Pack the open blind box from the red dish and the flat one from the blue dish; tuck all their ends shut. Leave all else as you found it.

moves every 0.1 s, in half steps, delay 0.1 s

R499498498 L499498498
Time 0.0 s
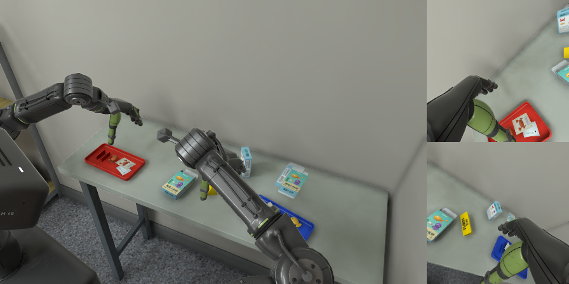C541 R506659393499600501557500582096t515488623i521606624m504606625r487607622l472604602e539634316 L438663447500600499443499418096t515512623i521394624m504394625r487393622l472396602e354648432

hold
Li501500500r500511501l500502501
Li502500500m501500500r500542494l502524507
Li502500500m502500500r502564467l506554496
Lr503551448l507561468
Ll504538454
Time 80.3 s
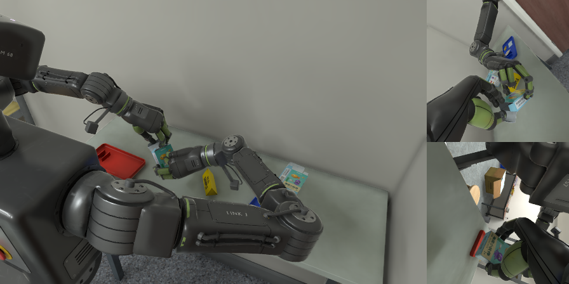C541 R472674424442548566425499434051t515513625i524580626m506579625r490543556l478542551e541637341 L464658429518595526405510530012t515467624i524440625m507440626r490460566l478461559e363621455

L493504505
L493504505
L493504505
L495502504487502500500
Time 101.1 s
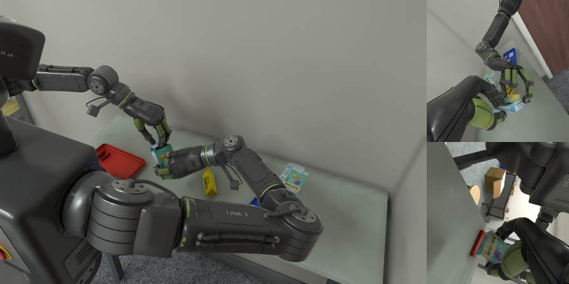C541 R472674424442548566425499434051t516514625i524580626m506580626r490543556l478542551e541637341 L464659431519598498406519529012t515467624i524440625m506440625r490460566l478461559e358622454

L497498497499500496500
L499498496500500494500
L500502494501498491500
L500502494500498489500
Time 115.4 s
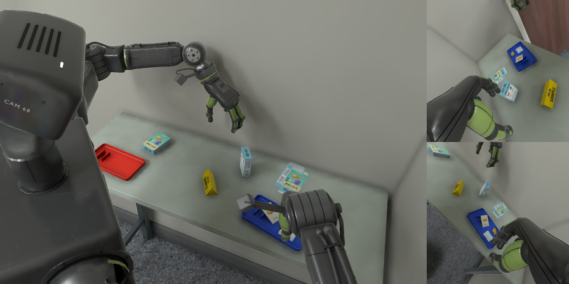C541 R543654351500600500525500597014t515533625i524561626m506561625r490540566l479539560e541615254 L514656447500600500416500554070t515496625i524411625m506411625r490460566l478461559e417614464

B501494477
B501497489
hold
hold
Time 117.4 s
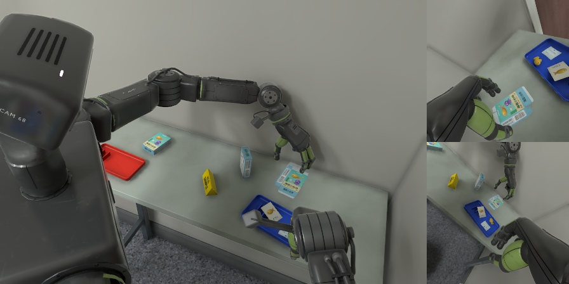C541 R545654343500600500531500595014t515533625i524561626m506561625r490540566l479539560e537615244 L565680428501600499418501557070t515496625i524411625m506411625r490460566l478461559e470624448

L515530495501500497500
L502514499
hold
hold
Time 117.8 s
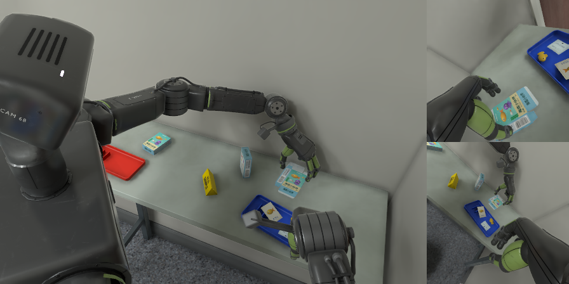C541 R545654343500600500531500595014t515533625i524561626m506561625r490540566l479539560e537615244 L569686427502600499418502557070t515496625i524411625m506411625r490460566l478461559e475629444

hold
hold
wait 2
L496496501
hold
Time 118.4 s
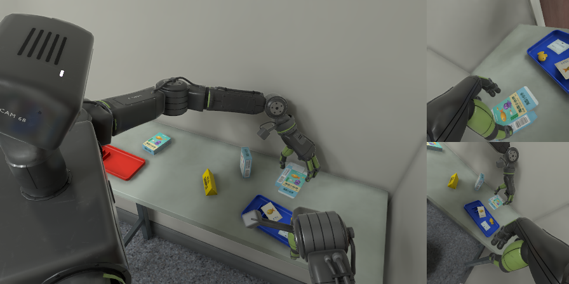C541 R545654343500600500531500595014t515533625i524561626m506561625r490540566l479539560e537615244 L569686427502600499418502557070t515496625i524411625m506411625r490460566l478461559e475629444

hold
hold
L493514498
L489528498500502500500
L489530498
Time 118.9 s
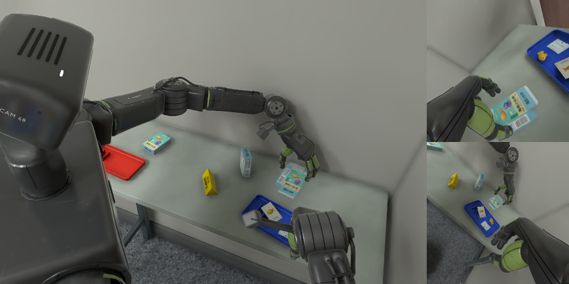C541 R545654343500600500531500595014t515533625i524561626m506561625r490540566l479539560e537615244 L568687427502600499418502557070t515496625i524411625m506411625r490460566l478461559e474629444

L494524500
L497518499
L499512498
hold
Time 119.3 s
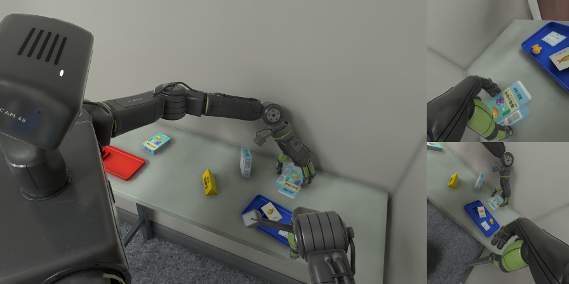C541 R545654343500600500531500595014t515533625i524561626m506561625r490540566l479539560e537615244 L567693427502600499418502558070t515496625i524411625m506411625r490460566l478461559e474632443

hold
hold
Lt500494500i500505500m500505500
hold
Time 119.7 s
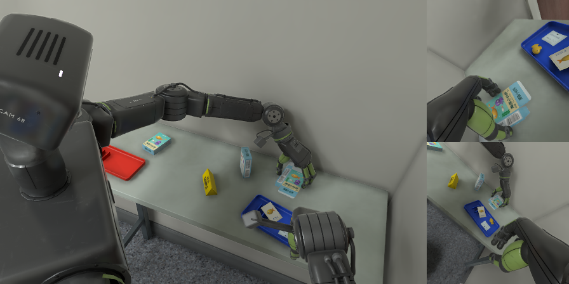C541 R545654343500600500531500595014t515533625i524561626m506561625r490540566l479539560e537615244 L567693427502600499418502558071t515497624i524411625m506411625r490460566l478461559e474633443

Li500505500m500505500
Lt500494500i500505500m500505500
Li500505500m500505500
Lt500494500i500505500m500501500
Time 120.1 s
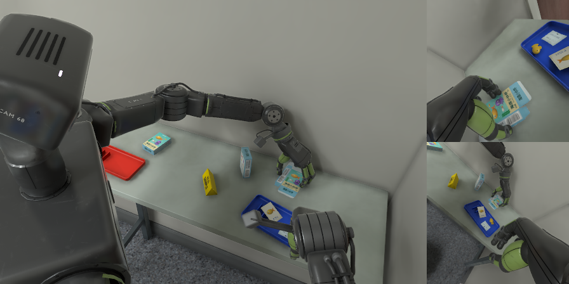C541 R545654343500600500531500595014t515533625i524561626m506561625r490540566l479539560e537615244 L567693427502600499418502558062t515494624i524417625m506416625r490460566l478461559e474633443

Lt500494500i500505500m500499500
Li500505500
Lt500494500i499500500
Lt500495500i500502500m500502500
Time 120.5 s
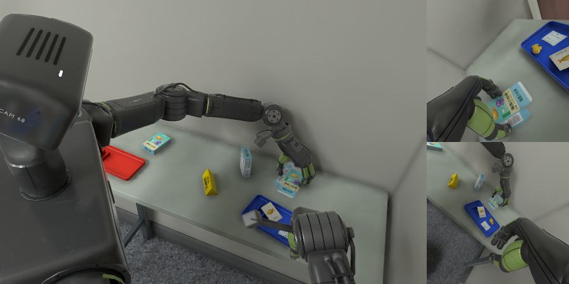C541 R545654343500600500531500595014t515533625i524561626m506561625r490540566l479539560e537615244 L567693427502600499418502558059t515492624i524420625m506416625r490460566l478461559e474633443

Lt500487499i499506499m500506499r500500498l500499498
Lt501479498i499510499m500510498r500500497l501500497
Lt501477498i499511499m500510498l501499497
Lr500500497l501499497
Lr500500497
Ll500500498
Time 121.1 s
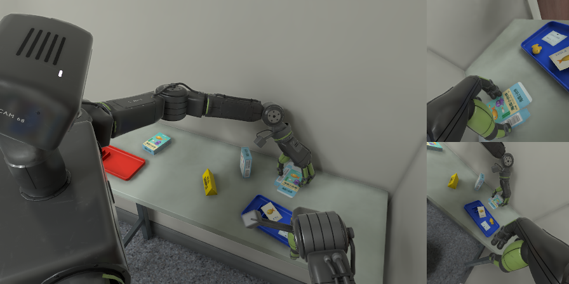C541 R545654343500600500531500595014t515533625i524561626m506561625r490540566l479539560e537615244 L567693427502600499418502558057t515492624i524421626m507418625r490460563l479460556e474633443

Lr500500497l500500498
hold
L498498501r500500497l500499498
L497494499e501492502
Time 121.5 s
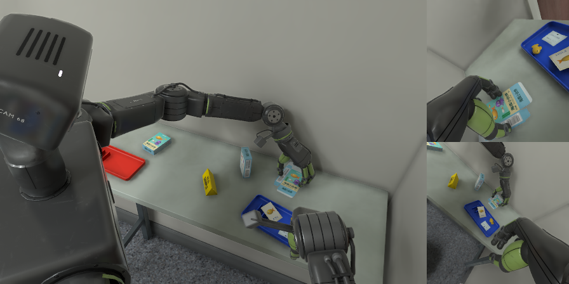C541 R545654343500600500531500595014t515533625i524561626m506561625r490540566l479539560e537615244 L567693427501600499418502558057t515491624i524421626m507418625r491460559l479460553e474633443

L496490499
L495482498r499499499l500499499
L495472491
L489458483
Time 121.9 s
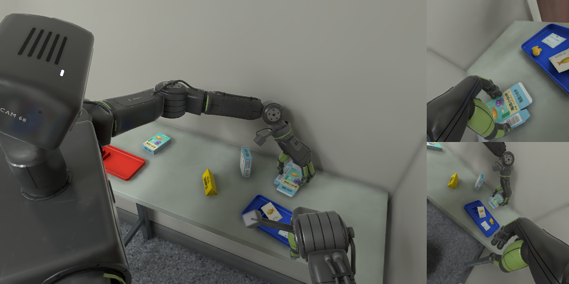C541 R545654343500600500531500595014t515533625i524561626m506561625r490540566l479539560e537615244 L567691426502600499418502558057t514491624i524421626m507418625r490459557l478459552e474631444

L480444473r500499499l500500499
L469432462
L458430454
L447432447498500501500r500498499e465460527
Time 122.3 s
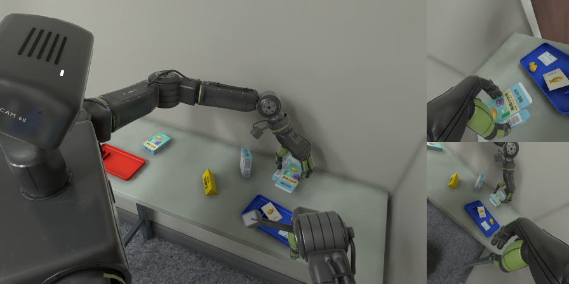C541 R545654343500600500531500595014t515533625i524561626m506561625r490540566l479539560e537615244 L562679420502600499418502558057t514491624i524421626m507418625r490458556l478458551e469625448

L442438445e466460525
L439442443
L436448440
L446456449
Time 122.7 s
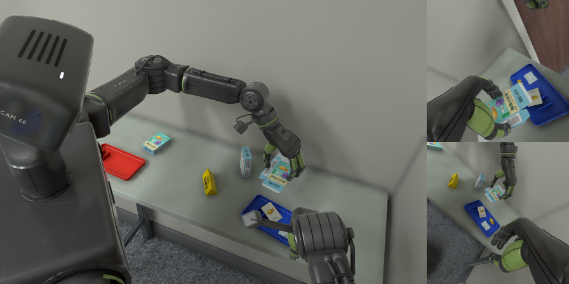C541 R545654343500600500531500595014t515533625i524561626m506561625r490540566l479539560e537616244 L549666408502600499418502558057t514491624i524421626m507418625r490457556l478458551e461617454

L460470466
L477484483
L491494493
hold
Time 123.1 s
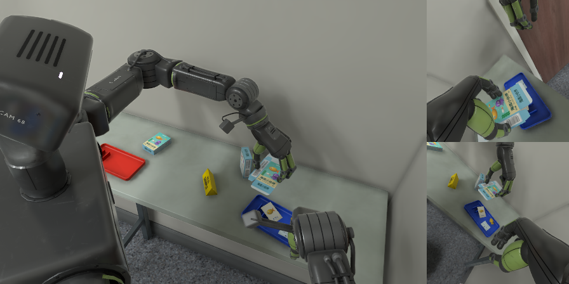C541 R545654343500600500531500595014t515533625i524561626m506561625r490540566l479539560e537615244 L542660402502600499418502558057t514491624i524421626m507418625r490457556l478458551e457614456

hold
hold
B500500501
B500501506
B499503516
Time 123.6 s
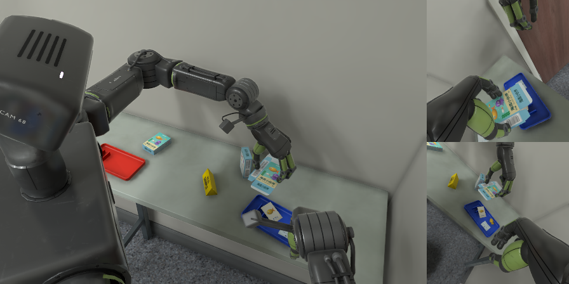C541 R545654343500600500531500595014t515533625i524561626m506561625r490540566l479539560e537615244 L541660402501600499418502557057t514491624i524421626m507418625r490457556l478458551e457614456

B498505528
B498507540
L496496501499500498500 B498508550
B497510558
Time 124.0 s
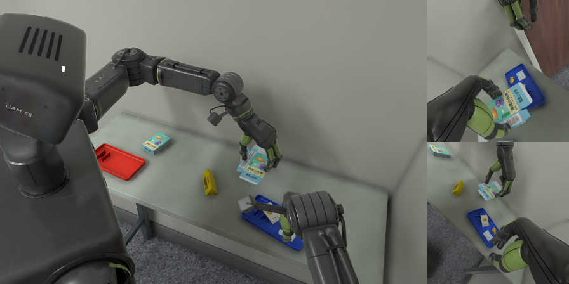C541 R542654355500600500521500598014t515533625i524561626m506561625r490540566l479539560e542615254 L532660413501600499413502549057t514491624i524421626m507418625r490457556l478458551e445614459

B496511565
B496512571
L496498499 B496512574
B495513576
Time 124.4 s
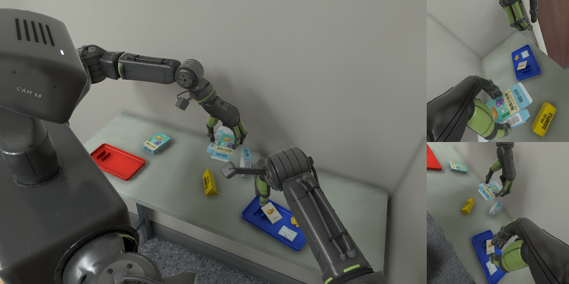C541 R530654380500600500501500600014t515533625i524561626m506561625r490540566l479539560e551615279 L509660435502600499405502530057t514491624i524421626m507418625r490457556l478458551e416614462

B495513577
B496512575
B496511571
B496511565
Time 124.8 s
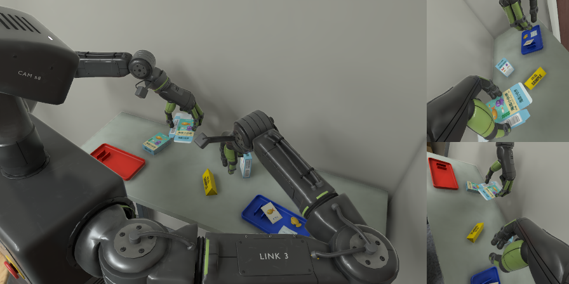C541 R512654405500600500478500597014t515533625i524561626m506561625r490540566l479539560e556615312 L478660453502600500400502507057t514491624i524421626m507418625r490457556l478458551e381614457

B497510558
B497508549
B498507540
B499505529
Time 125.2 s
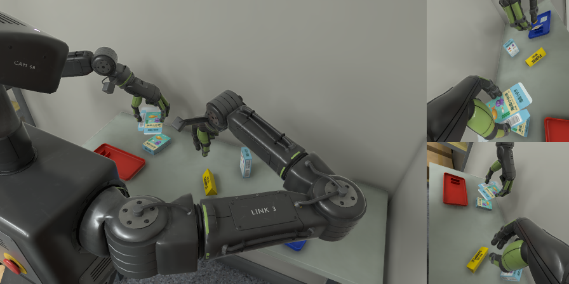C541 R495654419500600500461500592014t515533625i524561626m506561625r490540566l479539560e554615337 L454660461503600500400502490057t514491624i524421626m507418625r490457556l478458551e356614448

B499503518
hold
hold
hold
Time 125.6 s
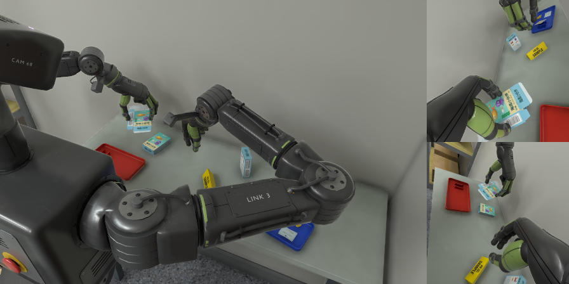C541 R490654423500600500457500590014t515533625i524561626m506561625r490540566l479539560e552615345 L447660463502600500401502486057t514491624i524421626m507418625r490457556l478458551e347614444

hold
hold
R496498501 L499498496
R491504516 L495500481
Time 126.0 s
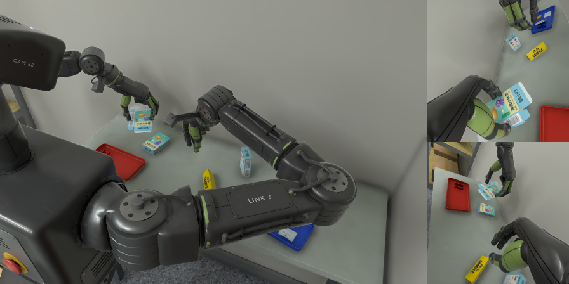C541 R490654423500600500457500590014t515533625i524561626m506561625r490540566l479539560e552615345 L447660463502600500401502486057t514491624i524421626m507418625r490457556l478458551e348614445

R486514533501498502500 L493502462500502500500
R479528552502490512500 L500510441500512500500
R473540567503482525500 L512520421500522500500
R473548572504478528500 L526530418500528500500
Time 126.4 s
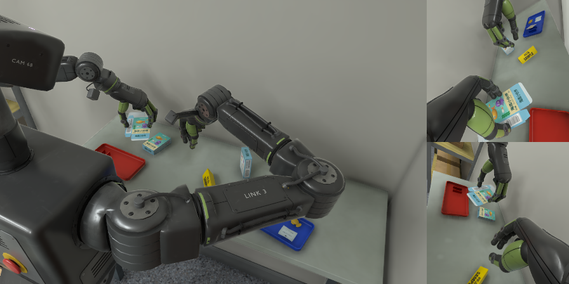C541 R486658432494600500453497588014t515533625i524561626m506561625r490540566l479539560e550618351 L447662453502600500400502492057t514491624i524421626m507418625r490457556l478458551e346615444

R475552571506476530500 L535536421500532500500
R471556568506476530500 L543540429500532500500e548516515
R470558564505478530500 L546546439500532500500
R467562556505478530500 L550554450500532500500
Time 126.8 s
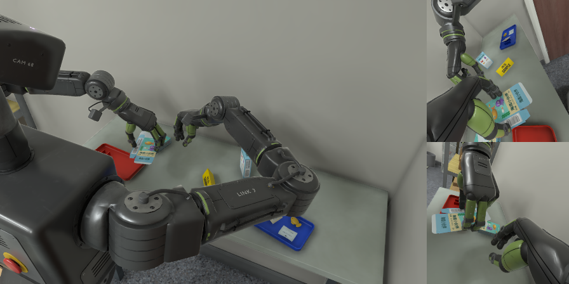C541 R479670448471596500440482578014t515533625i524561626m506561625r490540566l479539560e543630361 L455671437502600500401502516057t514491624i524421626m507418625r490457556l478458551e353619446

R466564546505480526500 L551562465500532500500
R473552525504486518500 L550568486500532500500
R482534504503494508500 L544568503500530500500
R492516495 L529552511500518500500
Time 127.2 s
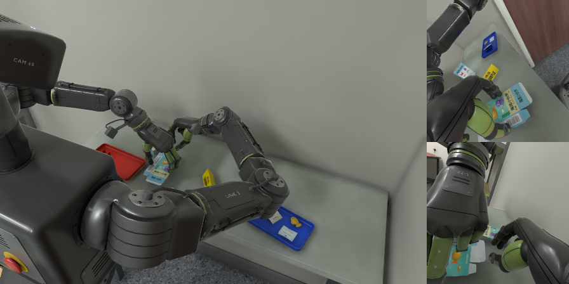C541 R473683456455589497435470570014t515533625i524561626m506561625r490540566l479539560e532644370 L466685431502600499408502539057t514491624i524421626m507418625r490457556l478458551e368627448

L516530514
L503512509501502497500
L499502503
L498498501500500500500
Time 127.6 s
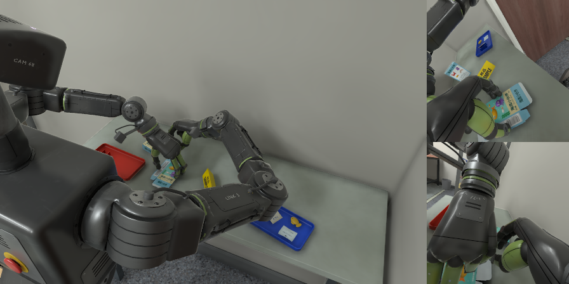C541 R472684455455589498435469570014t515533625i524561626m506561625r490540566l479539560e531646370 L470692433502600499411503545057t514491624i524421626m507418625r490457556l478458551e373632447

hold
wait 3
R497498499
L499498498
hold
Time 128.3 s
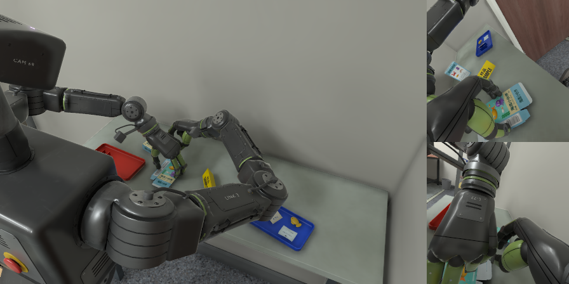C541 R472684455456590498435469570014t515533625i524561626m506561625r490540566l479539560e531646370 L470692434502600499411502545057t514491624i524421626m507418625r490457556l478458551e373633447

hold
L499504498
L499510498
L499510498
L499506498
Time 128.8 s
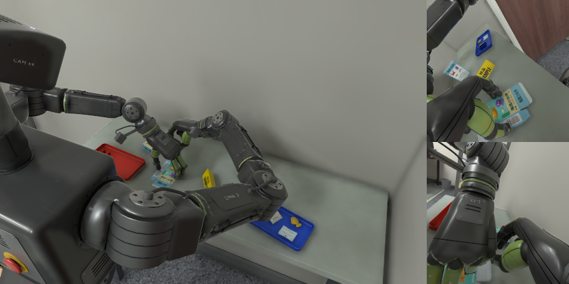C541 R472684456456590498435469570014t515533625i524561626m506561625r490540566l479539560e531646370 L470693434502600499411502545057t514491624i524421626m507418625r490457556l478458551e374633447

hold
R500498500
hold
hold
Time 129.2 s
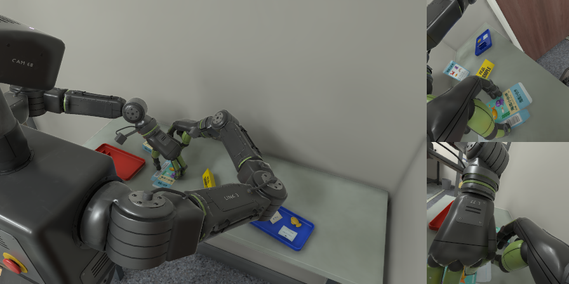C541 R472684455456590498435470570014t515533625i524561626m506561625r490540566l479539560e531646370 L470693434502600499411502545057t514491624i524421626m507418625r490457556l478458551e374633447

R495516493496500506500
R493532488491502512500
R496536489
R498528494499500503500
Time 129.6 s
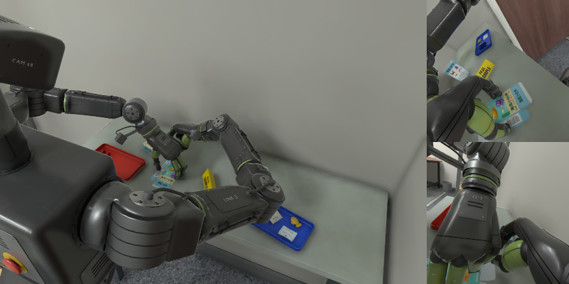C541 R471688454452587495437469571014t515533625i524561626m506561625r490540566l479539560e530649369 L470693434502600499411502545057t514491624i524421626m507418625r490457556l478458551e374633447

R499518498
R500510500e498498505
Rt499499500
hold
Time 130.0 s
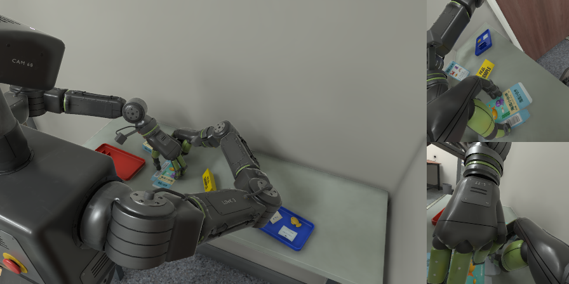C541 R471692454450587495437468571012t517534624i524561626m506561625r490540566l479539560e529651369 L470693434502600499411502545057t514491624i524421626m507418625r490457556l478458551e374633447

Rt497497500
hold
Rt496496501
L497504499499500496500
Rt495496501 L497500499497500492500
L496498499495500491500
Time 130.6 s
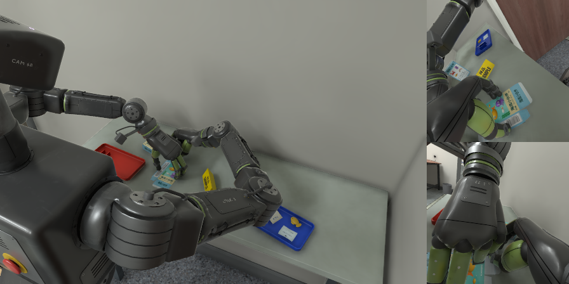C541 R471692454450587494437469571012t517534624i524561626m506561625r490540566l479539560e529650369 L470693434502600498410503545057t514491624i524421626m507418625r490457556l478458551e374634447

Rt495495501 L496498499495500491500
L496496499496500489500
Rt494495501 L496496499496500489500
L496496499495500491500
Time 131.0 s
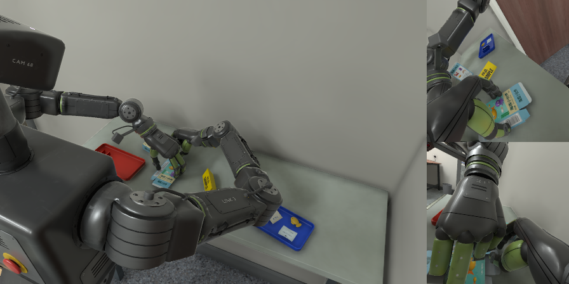C541 R471691454450587494437469571013t517533624i524561626m506561625r490540566l479539560e529650369 L469692434509599495411510544057t514491624i524421626m507418625r490457556l478458551e370636446

L497496499495502491500
Rt494495500 L497496499495502491500
L497496499497500491500
Rt493495500 L496498499497500491500
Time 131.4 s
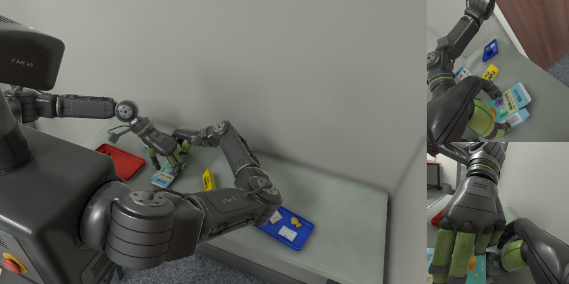C541 R471691454450587494437469571013t516533624i524561626m506561625r490540566l479539560e529650369 L469691434516598491412518544055t514490625i523422626m506419625r490457556l478458551e367638445

L495500498495500493500t502483498i500507499m500506498
L497500497495500493500t501490499i500504499m500504499r500500501l501500501
R501506497 L497500497t501496500i500502500m500501500r500501502l501501502
L499500496499502496500r500502504l501501503
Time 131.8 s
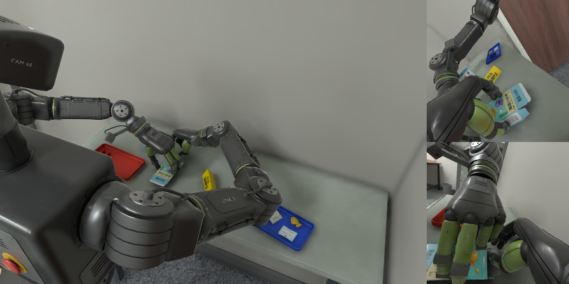C541 R471691454450587494437469571014t515532624i524561626m506561625r490540566l479539560e529650369 L468690435522597488413524543051t514488624i523423625m506420625r490457556l478458551e364640444

Rt494495501 Ll500501503
Lt501492499i500505499m500504499r500501503l500501503
Lt501492499i500505499m500505499
Lt501491499i500505499m500506499
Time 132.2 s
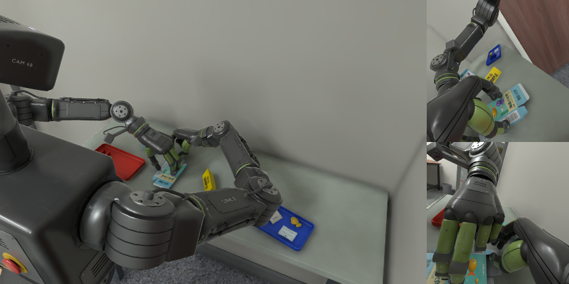C541 R471691454450587494437469571013t515533624i524561626m506561625r490540566l479539560e529650369 L468691434523597488414526543047t514485624i523425625m506421625r490459560l478460554e363641443

Lt501492499i500505499m500505499l501500500
Rt494495501 Lt501492499i500505499m500505499r500500499l500499499
Lt500492499i500506500m500505500
Lt499503501i500498501m500500501r500501504l500501503
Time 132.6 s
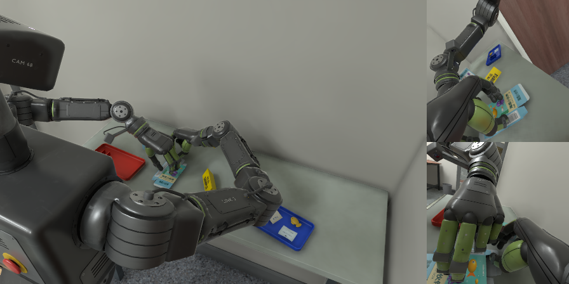C541 R471691454450587494437469571013t515533624i524561626m506561625r490540566l479539560e529650369 L468691434523597487414526543029t516474623i523432624m506428624r490459561l479460555e363641443

R499498498500500500500t494494501 Lt499501502i500500502m500502502r500501506l501501505
Lt499501502i500502501m500503501
Lm500504500
Rt498496501 Lt500495500i500506500m500505500l500500501
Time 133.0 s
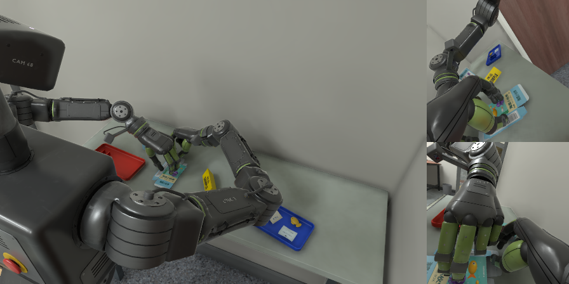C541 R471691454450587494437468571015t512531625i524561626m506561625r490540566l479539560e529650369 L468691434523596487414526543027t515474624i523433626m506431625r490460565l479461559e363641443

Lt500494500i500505500m500505500
Rt499497501 Li500505500m500505500
Rt500497500 Lt500495500i500506500m500505500
Lt500495500i500506500m500505500
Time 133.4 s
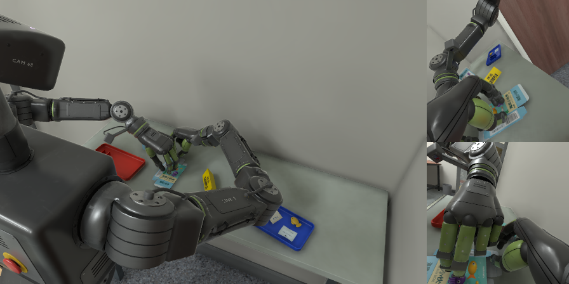C541 R470691454450587495437468571015t512531625i524561626m506561625r490540566l479539560e529650369 L468691434523597487414526543015t515468625i523440626m506437625r490460566l479461560e363641443

Rt501497500 Lt500495500i500506500m500505500
Rt501498500 Lt500495500i500506500m500505500
Lt500495500i500505500m500505500
Rt501498500 Lt500508500i500491500m500492500
